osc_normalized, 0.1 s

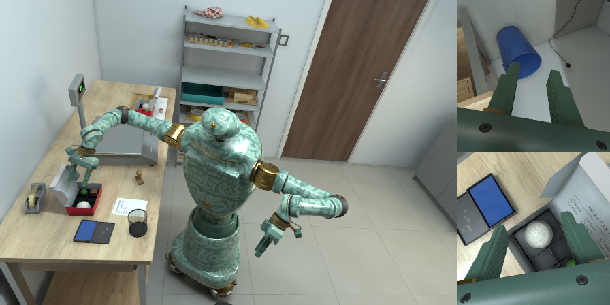R 517 -456 179, 55 6 -83, 15 -99 3, 59. L 432 358 233, 51 -21 -83, 85 22 47, 31. Base. Camera 1126 441 1157, -74 -29 -60, -46 87 15

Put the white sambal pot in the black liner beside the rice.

[-0.004, -0.003, 0.092, 0.006, -0.060, -0.088, -0.01, 0.000, 0.000, 0.000, 0.000, 0.000, 0.000, 0.43, 0.000, 0.000, 0.000]
